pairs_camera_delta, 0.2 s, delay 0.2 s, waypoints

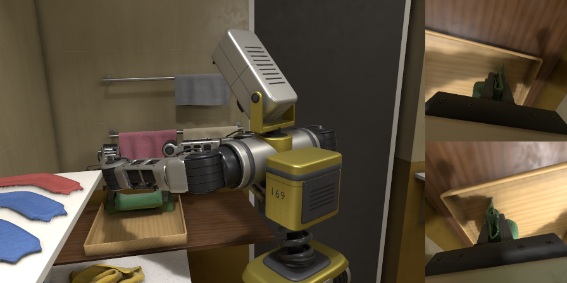R -194 228 1229, -14 97 22, 19 24 -95, 15. L -399 241 1196, -5 97 24, -19 -24 95, 12. Base. Camera 571, -3 -97 -23

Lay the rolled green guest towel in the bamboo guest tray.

R: position x=-2 y=+9 z=+17 rotation rx=-0.4 ry=+0.0 rz=-0.3 grip=-4 | L: position x=-2 y=+9 z=+18 rotation rx=+1.9 ry=-0.3 rz=+1.5 grip=-2 | base forward=+0 left=+0 turn_left=+0.0
